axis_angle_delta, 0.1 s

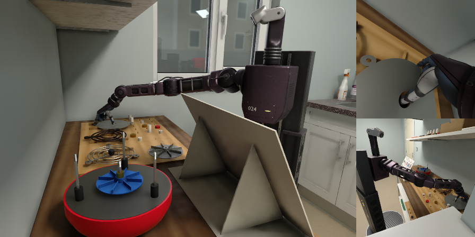R 353 -738 22, 0 0 -100, 67 -74 0, 61, tips 13 -10 103, 13 89 104, 5 37 62, -9 34 55, -18 33 50. Base. Camera 1026 312 375, -75 -61 -25, -63 77 2

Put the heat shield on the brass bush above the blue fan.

position: 0.0 0.0 0.0; gripper: 5.2; thumb: 0.0 1.0 0.1; index: 0.0 -0.5 0.1; middle: 0.0 0.0 0.0; ring: 0.0 0.0 0.0; little: 0.1 0.0 -0.1
base: 0.0 0.0 0.0
